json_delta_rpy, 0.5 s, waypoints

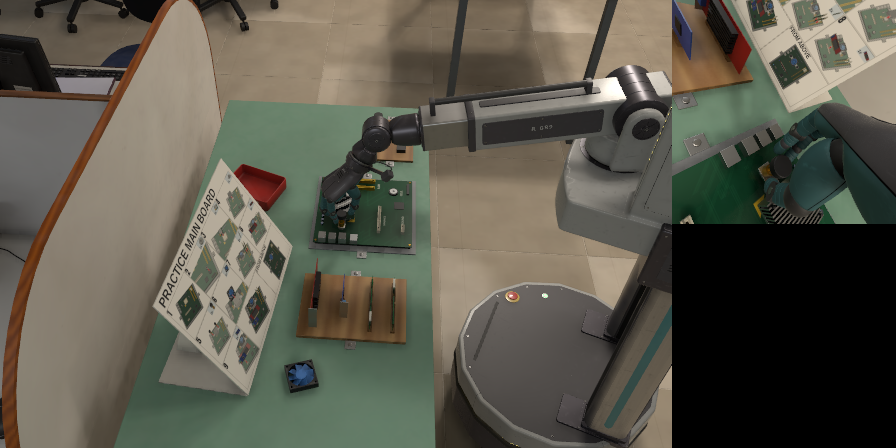R 603 306 66, -6 -9 -99, 67 73 -11, 29, tips 15 26 122, 24 69 123, 6 69 123, -9 31 78, -18 32 70. Base. Camera 96 1384 1228, 31 -63 -71, -90 -44 0

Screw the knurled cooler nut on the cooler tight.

{"arm": {"position": {"x": -0.5, "y": 0.5, "z": 0.8}, "rotation": {"roll": 1.1, "pitch": -0.1, "yaw": 62.4}, "thumb": {"thumb_x": 0.6, "thumb_y": 0.0, "thumb_z": 0.0}, "index": {"index_x": 0.0, "index_y": -0.1, "index_z": 0.0}, "middle": {"middle_x": 0.0, "middle_y": 0.5, "middle_z": 0.0}, "ring": {"ring_x": -0.3, "ring_y": -0.1, "ring_z": -1.3}, "little": {"little_x": 0.4, "little_y": 0.2, "little_z": 0.4}}, "base": {"forward": 0.0, "left": -0.1, "turn_left": 0.0}}
